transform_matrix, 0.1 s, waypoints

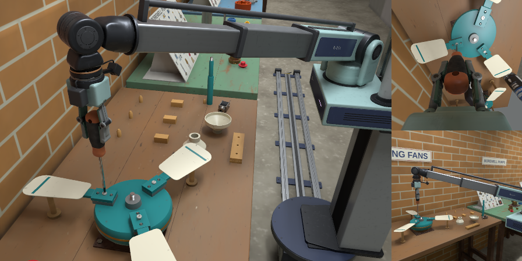R 756 682 1156, 0 0 -100, -97 25 0, 34. Base. Camera 449 1321 1601, 11 -83 -54, -99 -14 2
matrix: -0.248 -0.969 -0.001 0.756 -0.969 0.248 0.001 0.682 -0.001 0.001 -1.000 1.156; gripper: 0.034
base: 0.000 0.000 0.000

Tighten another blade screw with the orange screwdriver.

matrix: 0.160 -0.987 -0.001 0.757 -0.987 -0.160 0.001 0.683 -0.001 0.001 -1.000 1.157; gripper: 0.025
